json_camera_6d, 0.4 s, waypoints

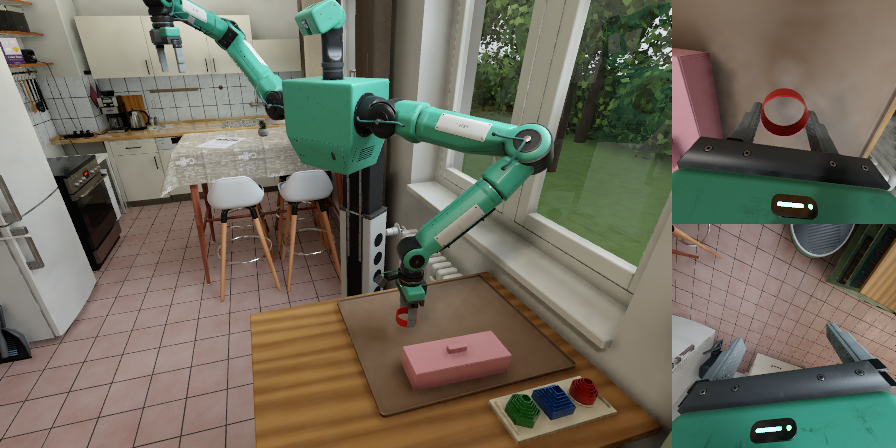R -553 -528 1178, 3 89 45, 75 28 -60, 110. L 206 262 1003, 3 89 45, -14 -44 88, 58. Base. Camera 757, -2 -89 -45
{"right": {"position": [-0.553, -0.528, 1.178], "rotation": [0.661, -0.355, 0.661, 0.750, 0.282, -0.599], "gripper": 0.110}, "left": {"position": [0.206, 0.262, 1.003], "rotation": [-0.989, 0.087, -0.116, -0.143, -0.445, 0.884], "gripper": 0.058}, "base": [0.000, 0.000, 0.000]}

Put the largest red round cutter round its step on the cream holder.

{"right": {"position": [-0.554, -0.528, 1.178], "rotation": [0.661, -0.354, 0.661, 0.750, 0.281, -0.599], "gripper": 0.110}, "left": {"position": [0.267, 0.229, 0.942], "rotation": [-0.991, 0.079, -0.111, -0.134, -0.449, 0.883], "gripper": 0.052}, "base": [0.000, 0.000, 0.000]}
